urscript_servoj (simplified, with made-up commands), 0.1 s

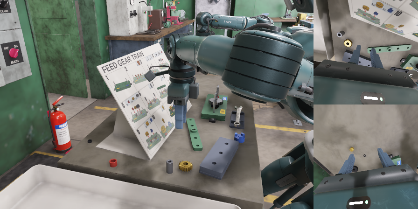R joints 126 72 -114 105 -77 98 -49, 410 -380 987, 0 0 -100, -99 16 0, 68. L joints 122 53 -112 119 -71 85 60, 386 211 963, 0 -1 -100, -2 -100 1, 30. Torso joints 316. Base. Camera 260 812 1274, 29 -88 -39, -95 -30 -2
right: servoj([2.1987, 1.2555, -1.9849, 1.8273, -1.3433, 1.7039, -0.8589])
right: rq_move(97)
left: servoj([2.1272, 0.9235, -1.9534, 2.0715, -1.2471, 1.4773, 1.0546])
left: rq_move(186)
set_torso([0.316])
set_base([0.000, 0.000, 0.0000])

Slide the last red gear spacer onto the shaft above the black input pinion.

right: servoj([2.1985, 1.2556, -1.9851, 1.8281, -1.3442, 1.7037, -0.8583])
left: servoj([2.1668, 1.0560, -2.0308, 2.0431, -1.2951, 1.5036, 1.1151])
set_base([0.000, 0.000, -0.0001])
